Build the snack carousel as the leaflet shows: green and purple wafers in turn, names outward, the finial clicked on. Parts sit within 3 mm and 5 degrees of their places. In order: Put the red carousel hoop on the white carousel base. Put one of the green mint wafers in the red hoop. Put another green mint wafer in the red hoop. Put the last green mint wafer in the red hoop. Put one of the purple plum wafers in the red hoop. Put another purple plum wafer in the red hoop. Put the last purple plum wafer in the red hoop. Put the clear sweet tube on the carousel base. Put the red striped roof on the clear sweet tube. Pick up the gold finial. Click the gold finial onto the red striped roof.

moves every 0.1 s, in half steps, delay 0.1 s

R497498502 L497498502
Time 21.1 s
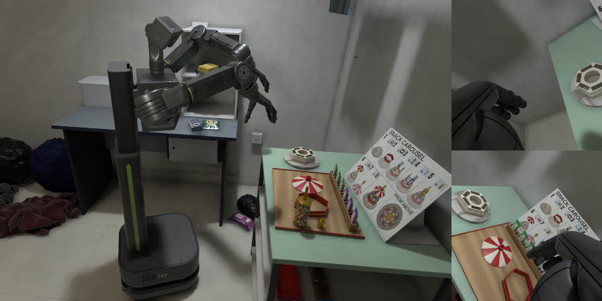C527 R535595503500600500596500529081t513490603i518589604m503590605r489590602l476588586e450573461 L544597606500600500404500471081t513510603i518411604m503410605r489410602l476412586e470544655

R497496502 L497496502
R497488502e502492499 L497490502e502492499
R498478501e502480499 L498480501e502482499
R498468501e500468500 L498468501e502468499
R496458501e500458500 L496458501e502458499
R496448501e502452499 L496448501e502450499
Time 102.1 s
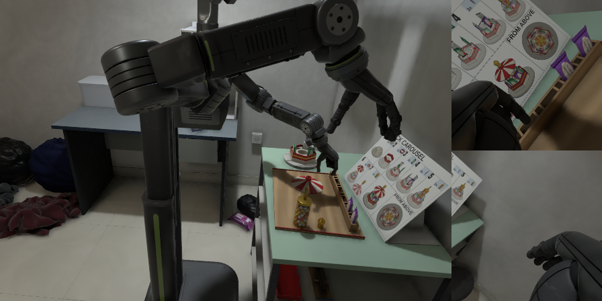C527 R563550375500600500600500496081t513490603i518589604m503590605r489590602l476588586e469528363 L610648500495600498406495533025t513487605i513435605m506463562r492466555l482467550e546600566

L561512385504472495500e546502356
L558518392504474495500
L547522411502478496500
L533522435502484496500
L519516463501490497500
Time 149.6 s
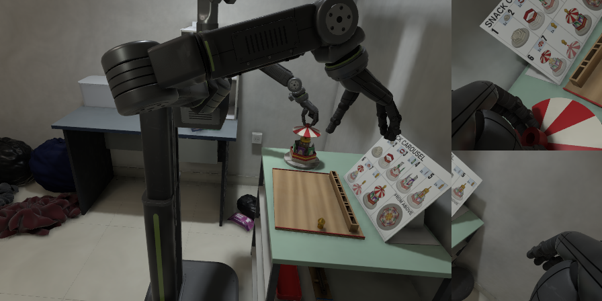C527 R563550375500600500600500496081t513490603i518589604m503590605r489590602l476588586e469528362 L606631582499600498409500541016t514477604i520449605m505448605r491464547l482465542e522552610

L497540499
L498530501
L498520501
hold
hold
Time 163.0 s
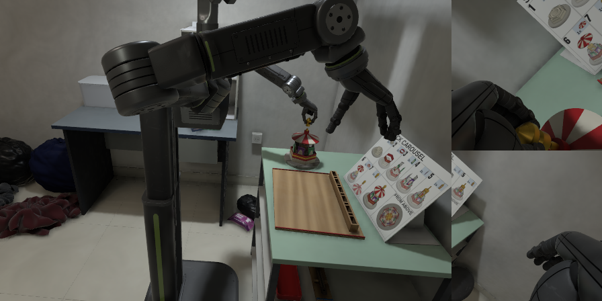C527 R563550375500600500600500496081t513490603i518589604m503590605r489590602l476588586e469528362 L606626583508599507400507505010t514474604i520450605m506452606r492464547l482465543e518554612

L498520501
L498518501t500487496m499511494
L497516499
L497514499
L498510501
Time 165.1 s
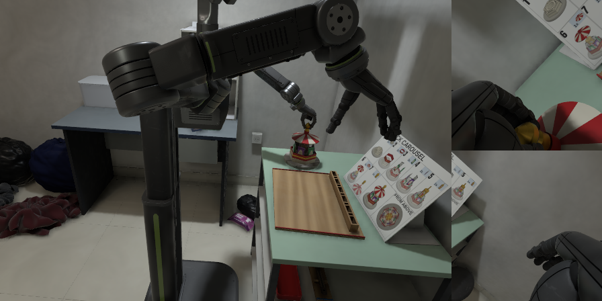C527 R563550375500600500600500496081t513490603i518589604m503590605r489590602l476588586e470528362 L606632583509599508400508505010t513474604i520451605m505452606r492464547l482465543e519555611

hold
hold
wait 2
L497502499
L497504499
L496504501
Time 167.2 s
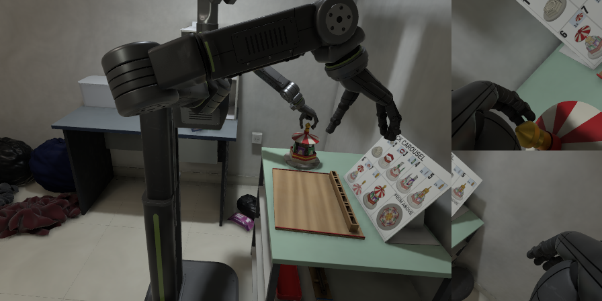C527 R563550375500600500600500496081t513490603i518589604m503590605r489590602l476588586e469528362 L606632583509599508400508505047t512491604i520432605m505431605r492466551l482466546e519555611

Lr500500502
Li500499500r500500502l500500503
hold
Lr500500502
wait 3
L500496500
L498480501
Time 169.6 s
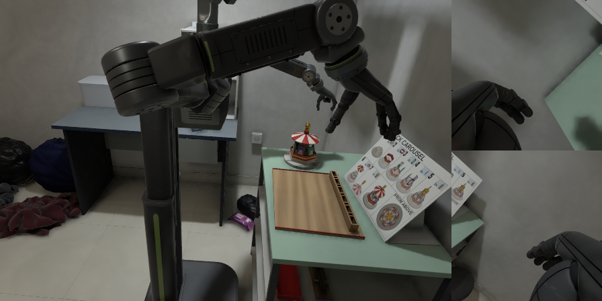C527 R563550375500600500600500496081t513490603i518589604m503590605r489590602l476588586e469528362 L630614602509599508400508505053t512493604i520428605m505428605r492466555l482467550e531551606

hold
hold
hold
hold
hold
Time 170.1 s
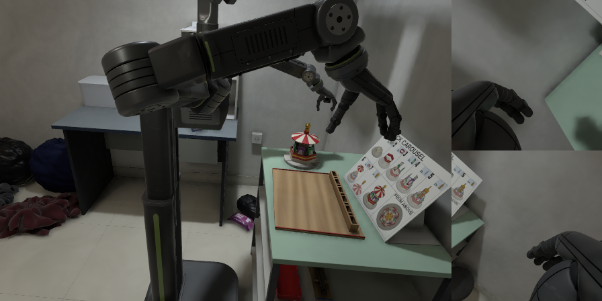C527 R563550375500600500600500496081t513490603i518589604m503590605r489590602l476588586e469528362 L630614602509599508400508505053t512493604i520428605m505428605r492466555l482467550e531551606

done
